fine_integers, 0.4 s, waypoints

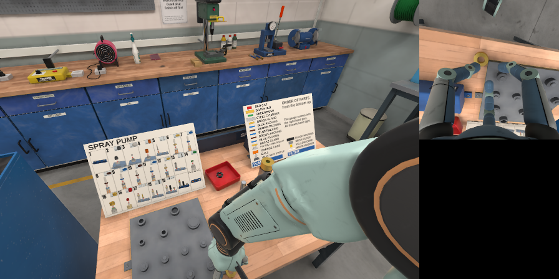R 263 175 34, 0 1 -100, -2 100 1, 38, tips 0 -27 147, 23 13 147, -23 14 147. Base. Camera 62 213 669, 78 2 -62, 3 -100 0
26296,17542,3381,-373,31370,167,3761,0,-2699,14692,2331,1343,14692,-2277,1357,14700,0,0,0

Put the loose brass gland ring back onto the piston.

26110,15625,3315,-357,31368,135,3837,0,-2728,14691,2363,1337,14707,-2305,1386,14698,57,-13,0
